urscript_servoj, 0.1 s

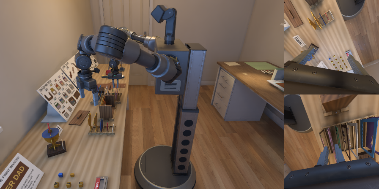R joints 104 34 -125 119 -61 -2 -103, 451 -257 143, 0 0 -100, 100 6 0, 22. L joints 130 41 -124 112 -74 25 -153, 485 321 339, 0 0 -100, -77 63 0, 110. Torso joints 755. Base. Camera 187 1109 793, 2 -88 -47, -100 -3 1
servoj([1.8195, 0.5966, -2.1855, 2.0693, -1.0608, -0.0365, -1.8046]) # right
rq_move(205) # right
servoj([2.2701, 0.7104, -2.1569, 1.9542, -1.2957, 0.4392, -2.6777]) # left
rq_move(0) # left
set_torso([0.755])
set_base([0.000, 0.000, 0.0000])

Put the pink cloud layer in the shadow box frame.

servoj([1.8025, 0.5935, -2.1887, 2.0624, -1.0543, -0.0509, -1.8082]) # right
servoj([2.2700, 0.7100, -2.1570, 1.9531, -1.2959, 0.4396, -2.6785]) # left
set_base([0.000, 0.000, -0.0001])
